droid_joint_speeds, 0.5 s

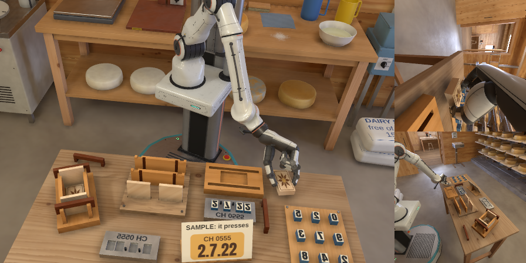R joints -53 29 118 -33 -37 -29, 417 585 49, 64 42 -64, -54 84 0, 32, tips 21 30 176, 21 104 178, 9 64 89, -14 61 79, -31 59 72. Torso joints 521. Base. Camera 1403 645 1074, -69 -30 -66, -44 90 6

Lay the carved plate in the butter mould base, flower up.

[-0.12, -0.31, -0.08, -0.76, 1.03, 0.85, 0.87, 0.000, 0.000, 0.000, 0.000, 0.000, 0.000, 0.000, 0.000, 0.000, 0.000, 0.000, 0.000, 0.000, 0.000, 0.000, 0.000, 0.000, 0.000, 0.000]
